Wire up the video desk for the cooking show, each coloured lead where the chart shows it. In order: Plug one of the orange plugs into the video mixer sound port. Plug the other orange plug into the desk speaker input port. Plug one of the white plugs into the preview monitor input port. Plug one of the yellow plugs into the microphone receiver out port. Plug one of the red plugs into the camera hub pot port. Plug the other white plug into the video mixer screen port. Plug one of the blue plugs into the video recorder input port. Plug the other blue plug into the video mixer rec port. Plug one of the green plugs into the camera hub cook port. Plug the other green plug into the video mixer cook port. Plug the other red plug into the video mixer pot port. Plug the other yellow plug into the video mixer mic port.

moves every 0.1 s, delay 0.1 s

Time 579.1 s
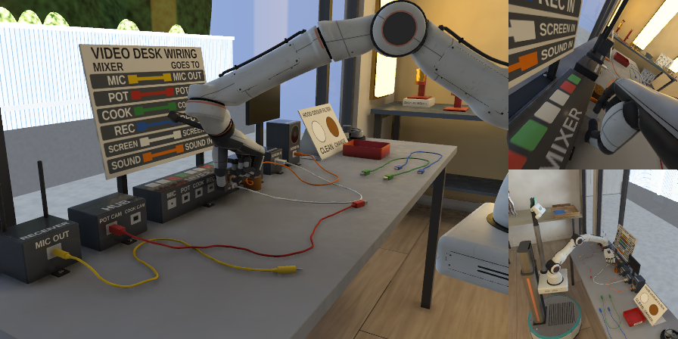C514 R486586532495599512554493584002t524554654i525590655m509564589r486560580l469559572e570490474

R496498503500501500500
R495499503500501500500
R495499504
R495499504500500500500
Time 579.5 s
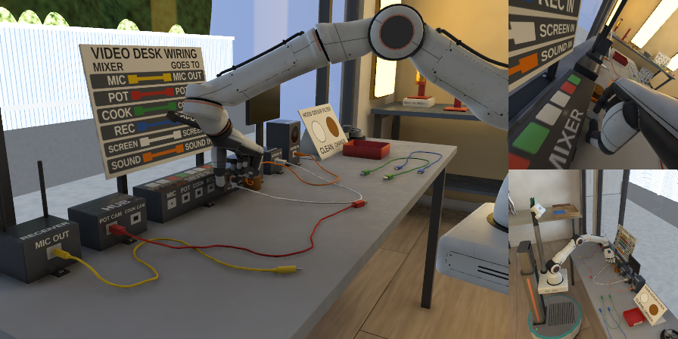C514 R485586532495599512557493582002t522554654i525591655m509564589r486560580l469559572e568492474

R494498504
R494499505
R494499505
hold
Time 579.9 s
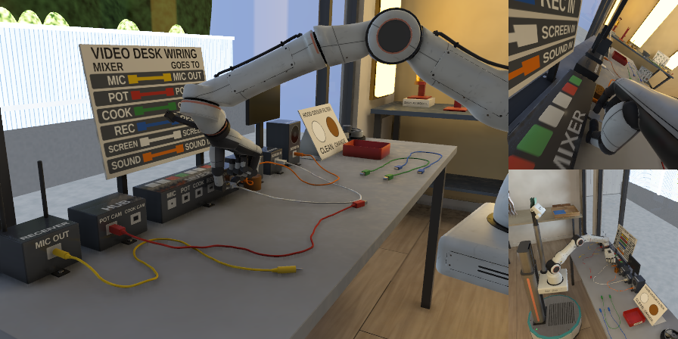C514 R484586533495599512558493581002t522554654i525591655m509564589r486560580l469559572e567494475

hold
R497498503
hold
hold
R496498503499501499500
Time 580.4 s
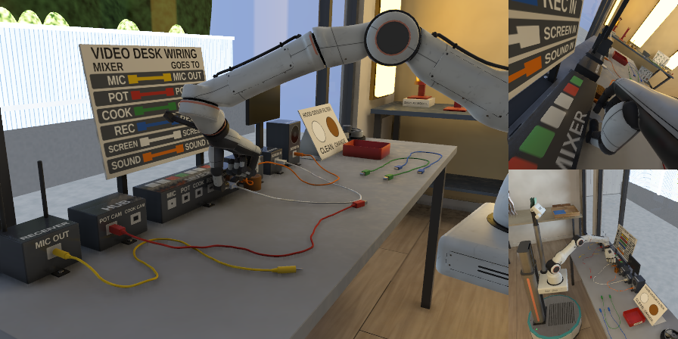C514 R484586533495599512558493581002t522554654i525591656m509564589r486560580l469559572e567494475

R496498502499503498500
R496498502499503498500
R496498502499503498500
hold
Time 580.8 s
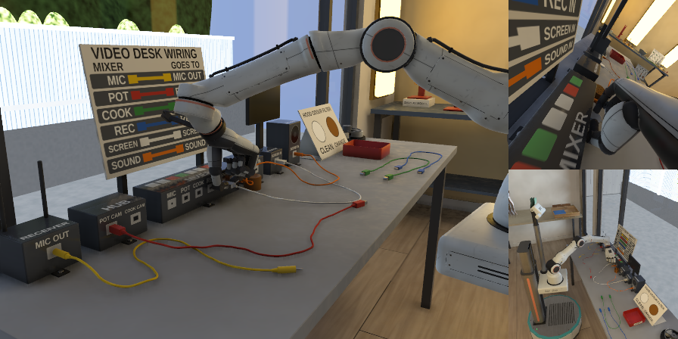C514 R483585533497599511561493579002t522554653i525591656m509564589r486560580l469559572e565498476

hold
hold
R498499502501499502500
R498500502503499505500
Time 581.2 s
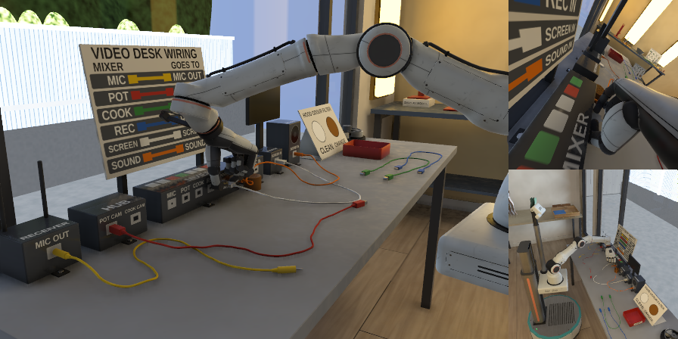C514 R483586533498599511563493578002t521554653i525591656m509564589r486560580l469559572e564500476

R498500501504499506500
R498500501503499505500
R498499501502500503500
hold
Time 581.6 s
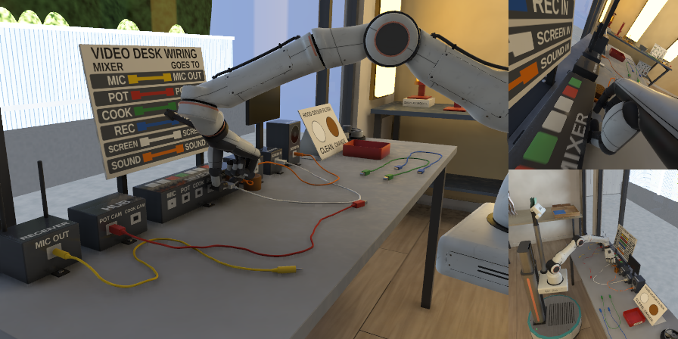C514 R482586533490598515563494577002t521555653i525591656m509564589r486560580l469559572e567495475

R498499501500499500500
hold
hold
R497498502499501498500
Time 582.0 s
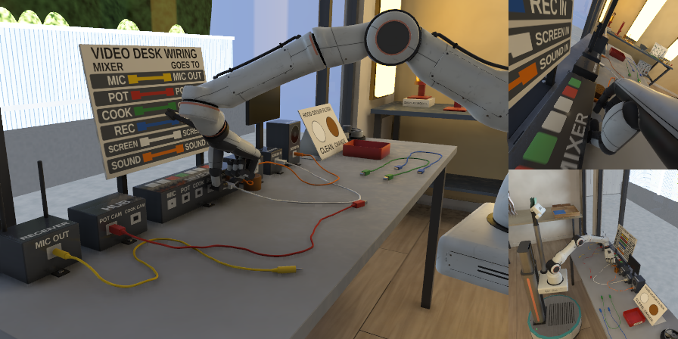C514 R482586533490598516563494577002t521555653i524591656m509564589r486560580l469559572e567494475

R496498502498503496500
R495498502498504496500
R496498502498504496500
hold
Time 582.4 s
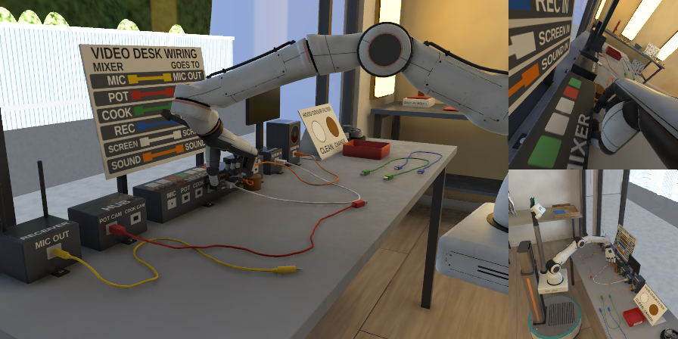C514 R482586533495599513567493574002t521555653i524591656m509564589r486560580l469559572e564499476

R497499501
hold
hold
R499499502500494500500
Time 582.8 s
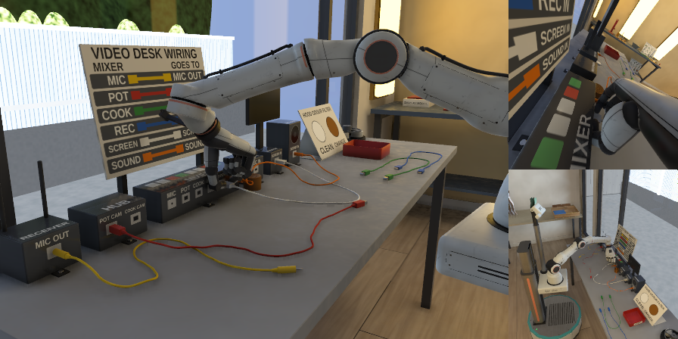C514 R482586533497599513568493573002t521555653i524591656m509564589r486560580l469559572e563503476

R499499503500488500500
R500498503500486500500
R500498503500487500500
R500498502500492499500
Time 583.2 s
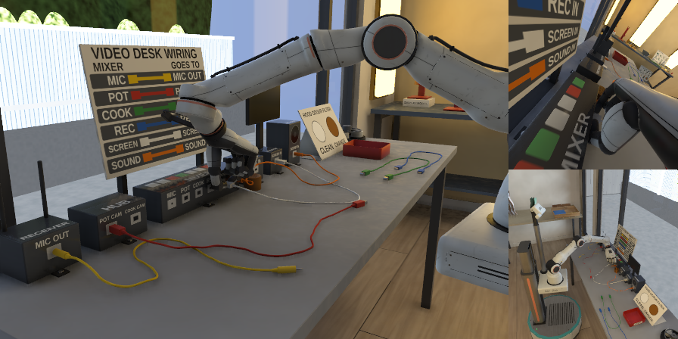C514 R482586534495599512557493582002t522554653i525591656m509564589r486560580l469559572e566496475

R499499501
R499499501500499500500
hold
hold
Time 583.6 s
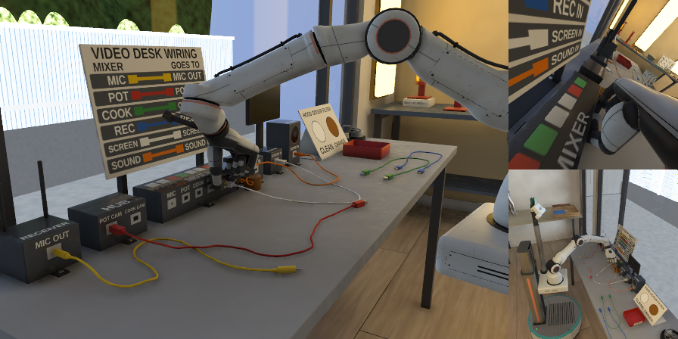C514 R482586534494599512553493585002t522554653i525591656m509564589r486560580l469559572e568493475

R498499501500501500500
R497499501500502500500
R496499501500503500500
R497499501500503500500
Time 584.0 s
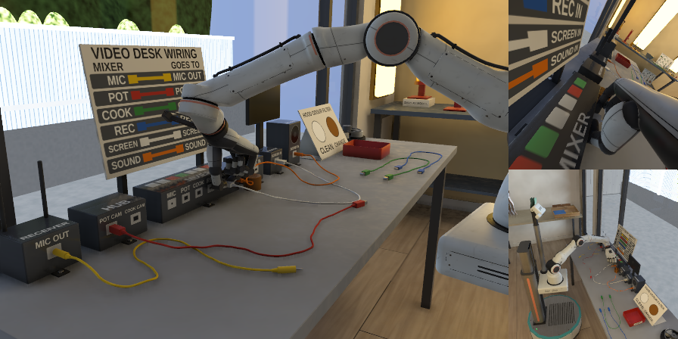C514 R482586534495599512555493583002t522554653i525591656m509564589r486560580l469559572e567494475

R497499502
hold
hold
R500499500
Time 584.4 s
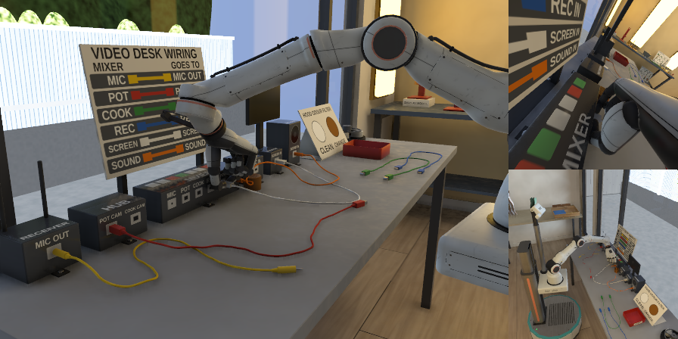C514 R482586534495599512558493581002t522554653i525591656m509564589r486560580l469559572e566496476

R502498499
R504499498
R504499498
R504499498
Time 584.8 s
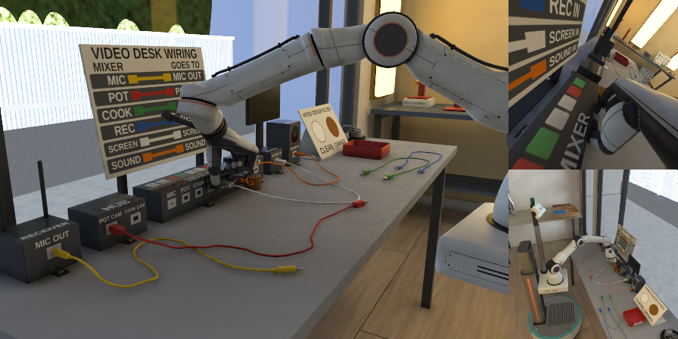C514 R482586534495599512557493582002t523554653i525591656m509564589r486560580l469559572e567495475

hold
hold
R502499499t502512494i503486494
R501499499t501504498i501495498
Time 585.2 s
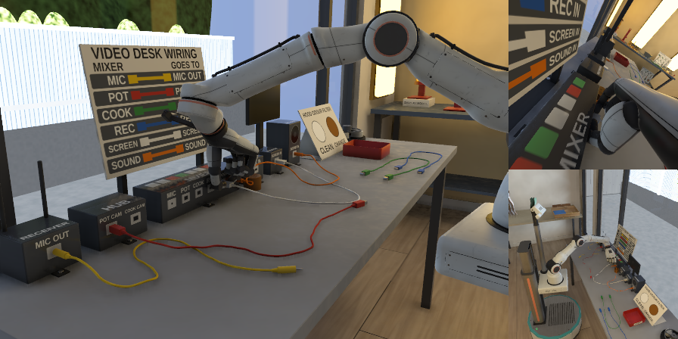C514 R482586534495599512556493582002t524554654i525591656m509564589r486560580l469559572e567494475

R500499499t500499500i500501500
Rt500498500
R500499499t500498500i499502500
R500500499t500497500i499502500
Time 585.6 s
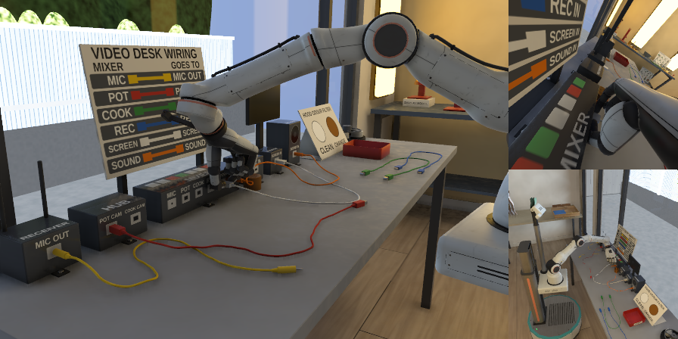C514 R482586534495599512557493582005t524552654i525593656m509564589r486560580l469559572e566495475

hold
R501499500
Ri500500499
hold
R502497500
R505489497
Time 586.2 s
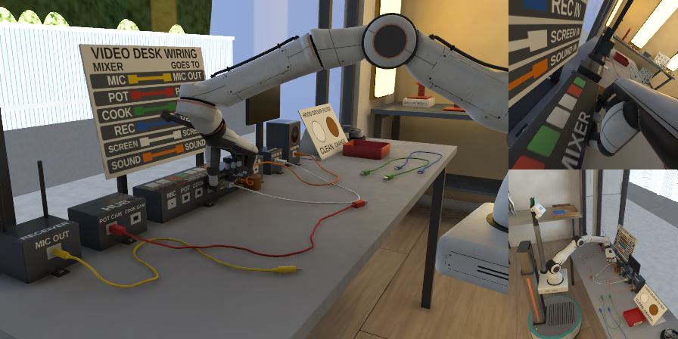C514 R482586534495599512557493582009t524550654i524595656m509564589r486560580l469559572e566495475

R511479495500499500500
R520472493500496500500t500496500i500499500m500499504r500499502l500499502
R528472491500494500500t500494501i500498501m500498509r500496505l501496504
R534478490500493501500t500494501i500497501m500497511r500498508l500498506
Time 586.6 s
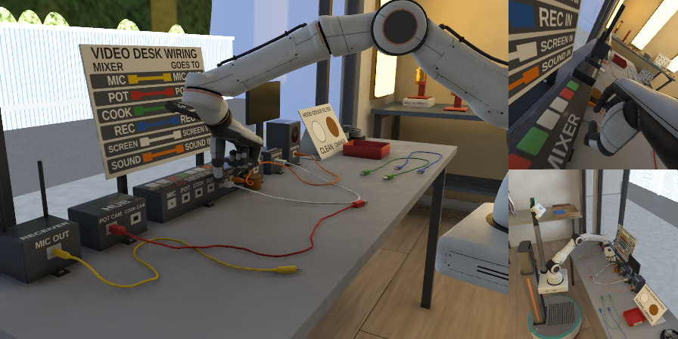C514 R486579532495599512554493584009t524549654i524595655m509563590r486560580l469559573e572487473

R537486491500492501500t500496501i500497501m500499510l501499504
R541492492501491500500m500500507r500500504l501499507
R543496491501491500500r500500503l501499506
R546498492501490500500t501499500m500501502r500500503
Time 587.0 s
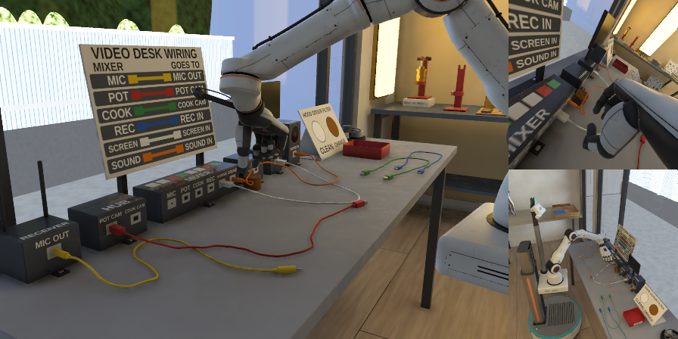C514 R502572528491599512543493590012t524543655i524592657m509561603r486558588l469556579e589469470

R548498495500490500500r500500503l500500502
R551498501500490501500m499501501r500500503
R552498508500489501500r500500503
R551498517500489501500m500500501
